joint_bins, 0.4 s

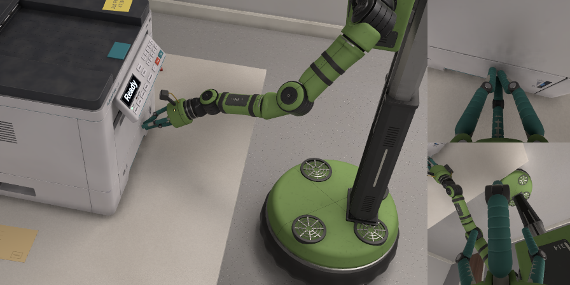R joints 120 5 -88 81 -61 98 -101, 406 55 1239, 0 0 -100, 0 -100 0, 102. L joints 34 28 -48 56 -24 -28 -67, 686 329 829, 87 19 -45, 41 -79 46, 12. Torso joints 804. Camera 242 1684 2195, 11 -69 -71, -98 -20 4

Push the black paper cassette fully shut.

129 129 129 132 129 127 131 255 113 142 131 163 127 112 129 17 128
